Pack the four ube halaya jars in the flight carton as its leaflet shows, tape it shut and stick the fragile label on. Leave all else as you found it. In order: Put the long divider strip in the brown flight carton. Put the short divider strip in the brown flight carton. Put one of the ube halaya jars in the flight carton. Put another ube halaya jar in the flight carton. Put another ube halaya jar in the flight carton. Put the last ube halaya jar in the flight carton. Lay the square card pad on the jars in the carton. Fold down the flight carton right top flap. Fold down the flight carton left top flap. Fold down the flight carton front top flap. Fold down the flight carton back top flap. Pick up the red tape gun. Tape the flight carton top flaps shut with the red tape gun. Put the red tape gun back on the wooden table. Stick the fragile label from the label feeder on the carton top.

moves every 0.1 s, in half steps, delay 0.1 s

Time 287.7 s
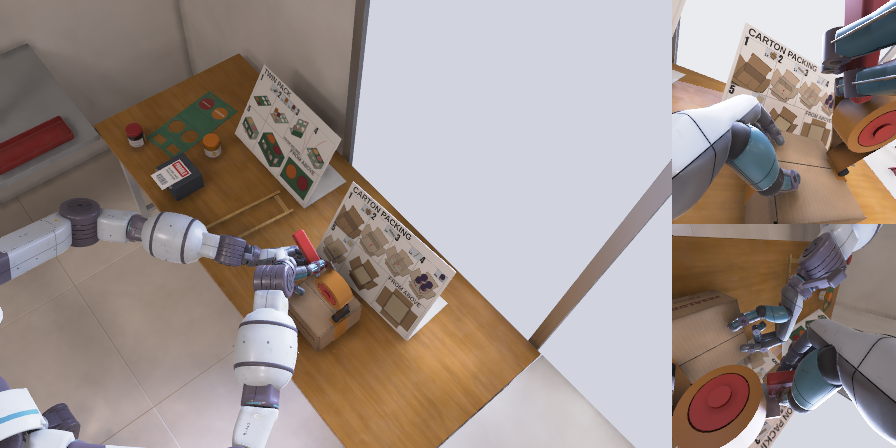C558 R500894465577550540438542567018t517538653i530572653m505579654e460864318 L496930468564549441431504428030t525476653i522405654m509446591e329903499

R486506509 L455470517e457482535
R479506513 L430464531t498503500m500500502e431476548
R475504514t510534488 L412470539
R476502516500500500500 L402480542t500501500
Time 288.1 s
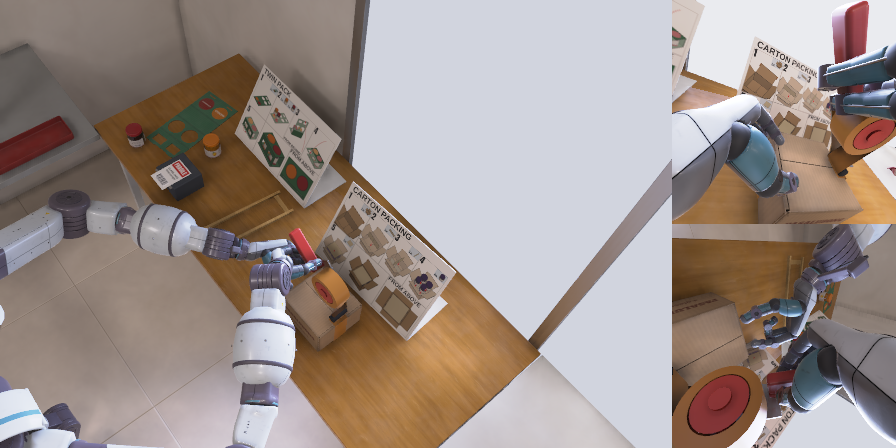C558 R496895467577550540438542566018t516538653i530572653m505580655e460865320 L483924474565549442431504427034t522480653i521405654m509446593e316901507

R479506519 L399482544
R477506526500500500500 L399486544e398470542
R478506528 L399486544e397462540
R476504529500500500500t511534487i499488495m501480491 L399484544e398458535
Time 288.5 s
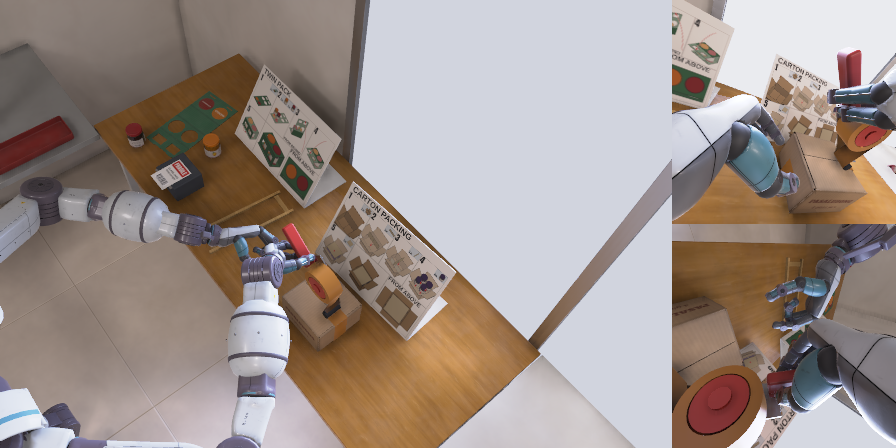C558 R491895472578549539439544566018t517538653i530572653m505580655e460865325 L462921483565549442431505427034t522480653i521405654m509446593e295897515

R477506526500500500500 L399484546e399454531
R485504518 L404478553e404444527
L410476559e411434525
Rt512534487 L416472565
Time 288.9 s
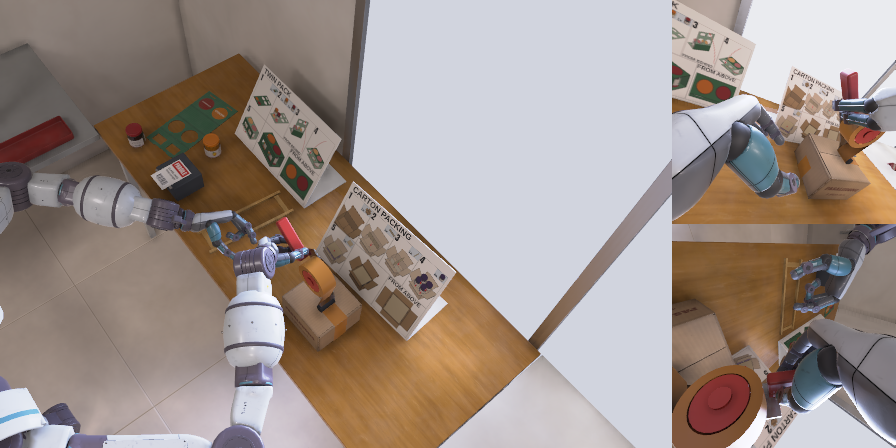C558 R488896476578549538440546565018t517538653i529573653m505580655e460865329 L442917494565549442431505427034t522480653i521405654m509446593e275887521

L419470568
R502502499 L420466570
L422466572e430404512
Rt513534487 L431470565e444408508
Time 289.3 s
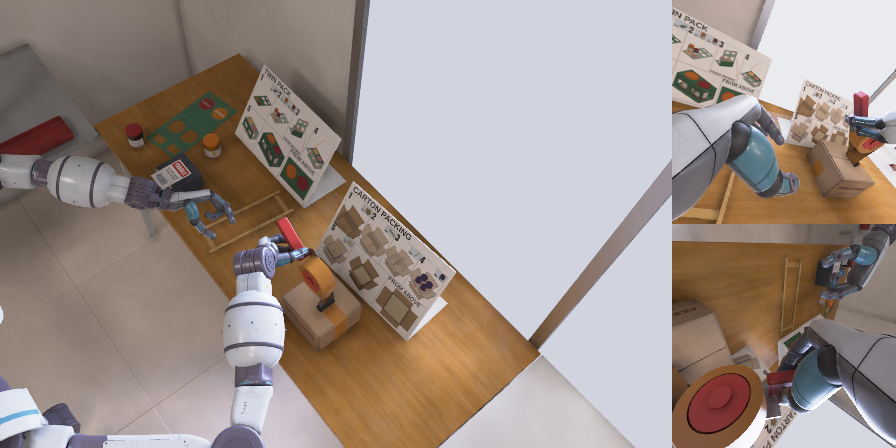C558 R488896475578549538439546565018t517538653i529573653m505580655e460865329 L426910508564549442431505428034t522480653i521405654m509446593e259871524

L441474557e453422503
L452480545e457454497
L471488528e472478497
Rt514534487i500488496 L490496508
